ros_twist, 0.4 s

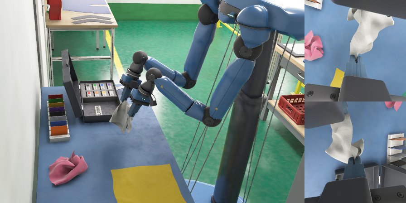R 507 -122 198, 36 18 -91, 91 16 39, 2. L 486 -13 181, 41 -5 -91, -90 -17 -39, 3. Base. Camera 792 1426 1102, -23 -83 -50, -97 23 8

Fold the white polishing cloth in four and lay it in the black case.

right_twist: {linear: {x: -0.027, y: -0.006, z: 0.023}, angular: {x: 0.02, y: -0.15, z: -0.37}}
right_gripper: {position: 0.003}
left_twist: {linear: {x: 0.016, y: -0.001, z: 0.025}, angular: {x: 0.01, y: -0.14, z: -0.38}}
left_gripper: {position: 0.004}
cmd_vel: {linear: {x: 0.000, y: 0.000}, angular: {z: 0.000}}
